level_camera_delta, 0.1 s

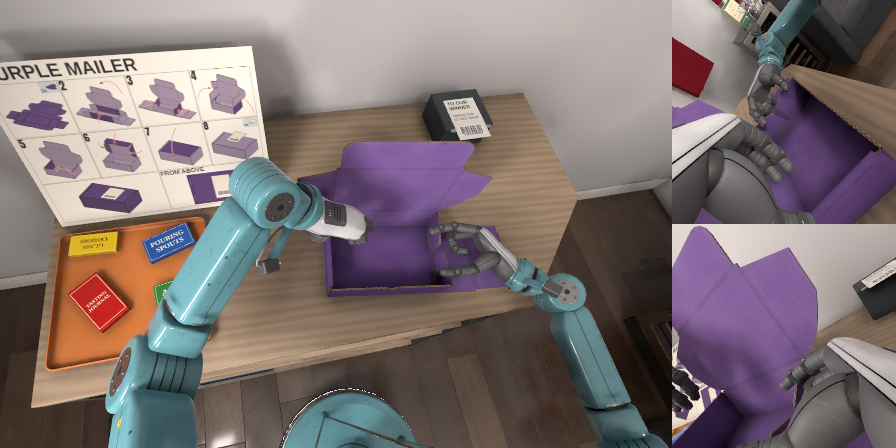R 256 625 233, -98 17 -11, -12 -4 99, 46, tips 26 5 125, 18 89 126, 6 44 73. L 50 577 236, -1 99 17, -100 0 -6, 43, tips 15 -18 124, 21 -75 125, 4 -76 125. Base. Camera 694, 8 91 41, 100 -8 0

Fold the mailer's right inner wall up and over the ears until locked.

R501509500499500499504t489497500i497503499m500500500 L546514500486500500499t500500500i500500500m500500500 B500500500
